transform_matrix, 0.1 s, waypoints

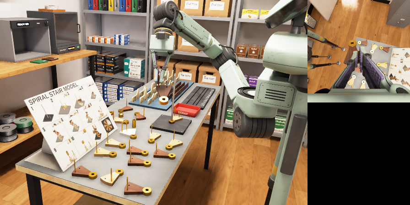R 541 103 370, -17 46 -87, 94 35 0, 3. Base. Camera 142 906 604, 43 -84 -34, -88 -47 4
matrix: -0.303 0.937 -0.173 0.541 0.815 0.349 0.462 0.103 0.494 -0.001 -0.870 0.370; gripper: 0.003
base: 0.000 0.000 0.000

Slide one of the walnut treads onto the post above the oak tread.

matrix: -0.302 0.937 -0.174 0.541 0.814 0.349 0.464 0.102 0.496 -0.002 -0.868 0.370; gripper: 0.000
base: 0.011 -0.026 0.000
